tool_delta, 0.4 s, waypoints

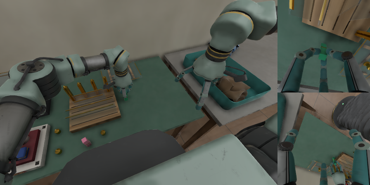R 224 361 301, 0 100 0, -94 0 -34, 142, tips 0 -82 147, 71 41 147, -71 41 147. L -81 537 421, 0 100 0, -93 0 36, 19, tips 0 16 146, 15 -9 146, -16 -10 146. Base. Camera 635, 0 79 62, 100 0 0

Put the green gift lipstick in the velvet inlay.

R500500500500500500500t500500500i500500500m500500500 L518513452500500500485t500489495i486508493m513508493 B500500500
